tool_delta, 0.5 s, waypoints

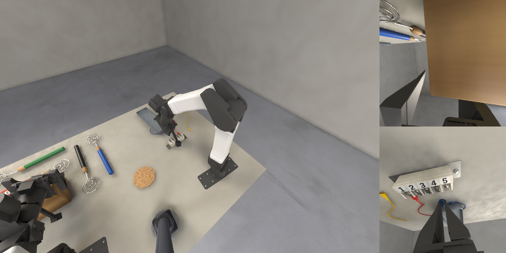R -117 606 470, -26 91 33, -78 0 -62, 9. L -528 524 196, -42 20 89, -90 -23 -38, 75. Camera 642, 0 76 65, 100 0 0

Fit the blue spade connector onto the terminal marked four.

R515500499500501499491 L500500500
